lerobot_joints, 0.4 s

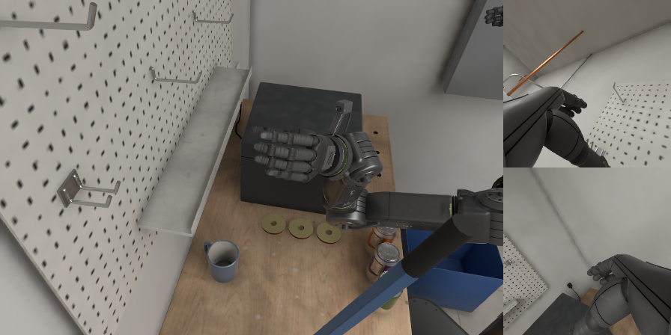R joints 6 121 52 130 -77 45 -52, 366 -103 573, 37 86 -35, 92 -39 1, 81, tips 13 -10 103, 18 89 104, 3 90 105, -11 90 102, -24 88 86. L joints 66 34 41 110 -27 -44 44, 279 681 632, 59 78 22, 73 -41 -54, 81, tips 13 10 103, 18 -89 104, 3 -90 105, -11 -90 102, -24 -88 86. Torso joints 770. Camera -29 914 953, 58 -41 -70, -56 -83 2
{"right_j1.pos": 5.9, "right_j2.pos": 121.0, "right_j3.pos": 52.5, "right_j4.pos": 129.9, "right_j5.pos": -77.4, "right_j6.pos": 45.4, "right_j7.pos": -51.7, "right_grip.pos": 100, "right_thumb_x.pos": 12.5, "right_thumb_y.pos": -10.3, "right_thumb_z.pos": 103.3, "right_index_x.pos": 17.8, "right_index_y.pos": 89.0, "right_index_z.pos": 104.3, "right_middle_x.pos": 3.3, "right_middle_y.pos": 89.6, "right_middle_z.pos": 105.3, "right_ring_x.pos": -10.6, "right_ring_y.pos": 89.9, "right_ring_z.pos": 102.2, "right_little_x.pos": -23.6, "right_little_y.pos": 87.9, "right_little_z.pos": 85.8, "left_j1.pos": 65.9, "left_j2.pos": 33.8, "left_j3.pos": 40.9, "left_j4.pos": 110.2, "left_j5.pos": -26.6, "left_j6.pos": -44.0, "left_j7.pos": 44.4, "left_grip.pos": 100, "left_thumb_x.pos": 12.7, "left_thumb_y.pos": 10.4, "left_thumb_z.pos": 103.3, "left_index_x.pos": 17.7, "left_index_y.pos": -89.1, "left_index_z.pos": 104.2, "left_middle_x.pos": 3.4, "left_middle_y.pos": -89.6, "left_middle_z.pos": 105.2, "left_ring_x.pos": -10.5, "left_ring_y.pos": -90.1, "left_ring_z.pos": 102.1, "left_little_x.pos": -23.6, "left_little_y.pos": -87.9, "left_little_z.pos": 85.7, "t1.pos": 769.6}

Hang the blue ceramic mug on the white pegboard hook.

{"right_j1.pos": 6.0, "right_j2.pos": 120.9, "right_j3.pos": 52.4, "right_j4.pos": 130.0, "right_j5.pos": -77.3, "right_j6.pos": 45.4, "right_j7.pos": -51.8, "right_grip.pos": 100, "right_thumb_x.pos": 12.5, "right_thumb_y.pos": -10.3, "right_thumb_z.pos": 103.3, "right_index_x.pos": 17.8, "right_index_y.pos": 89.0, "right_index_z.pos": 104.3, "right_middle_x.pos": 3.3, "right_middle_y.pos": 89.6, "right_middle_z.pos": 105.3, "right_ring_x.pos": -10.6, "right_ring_y.pos": 89.9, "right_ring_z.pos": 102.2, "right_little_x.pos": -23.6, "right_little_y.pos": 87.9, "right_little_z.pos": 85.8, "left_j1.pos": 91.8, "left_j2.pos": 10.9, "left_j3.pos": 57.9, "left_j4.pos": 109.0, "left_j5.pos": -49.9, "left_j6.pos": -47.7, "left_j7.pos": 14.9, "left_grip.pos": 100, "left_thumb_x.pos": 12.6, "left_thumb_y.pos": 10.3, "left_thumb_z.pos": 103.3, "left_index_x.pos": 17.8, "left_index_y.pos": -89.0, "left_index_z.pos": 104.3, "left_middle_x.pos": 3.3, "left_middle_y.pos": -89.5, "left_middle_z.pos": 105.3, "left_ring_x.pos": -10.6, "left_ring_y.pos": -90.1, "left_ring_z.pos": 102.1, "left_little_x.pos": -23.6, "left_little_y.pos": -87.9, "left_little_z.pos": 85.7, "t1.pos": 769.5}
